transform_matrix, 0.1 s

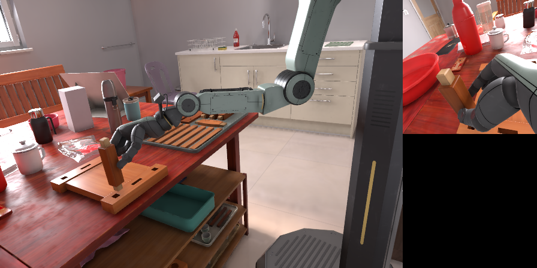R 420 569 134, -15 79 -60, 98 19 0, 14, tips 20 34 148, 21 79 150, 8 54 76, -14 51 68. Base. Camera -255 902 469, 66 -66 -36, -73 -68 -9
matrix: -0.116 0.981 -0.155 0.420 0.586 0.194 0.787 0.569 0.802 0.001 -0.598 0.134; gripper: 0.014; thumb: 0.020 0.034 0.148; index: 0.021 0.079 0.150; middle: 0.008 0.054 0.076; ring: -0.014 0.051 0.068
base: 0.000 0.000 0.000

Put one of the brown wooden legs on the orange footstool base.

matrix: -0.113 0.981 -0.157 0.418 0.561 0.194 0.805 0.581 0.820 0.003 -0.572 0.132; gripper: 0.000; thumb: 0.022 0.050 0.144; index: 0.023 0.063 0.145
